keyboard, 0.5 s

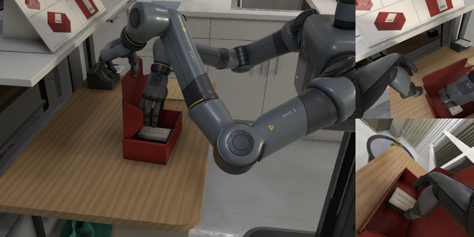R -68 605 1038, -10 99 2, -28 -2 -96, 70, tips 17 4 124, 27 90 125, 6 91 125, -16 88 121. L -149 407 933, 8 94 33, 97 0 -23, 43, tips 17 -17 123, 26 -77 125, 6 -77 124, -15 -77 121. Base. Camera 1487, 0 51 86, 100 -1 0

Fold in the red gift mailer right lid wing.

R> d43 r21 w79 k4 e24 l9 x15 thumb -1 3 -1 index 0 -6 -1 middle 0 -9 0 ring 1 -8 0 L> d8 w44 k3 x6 thumb 0 -3 0 index 0 4 0 middle 0 1 0 ring 0 3 0
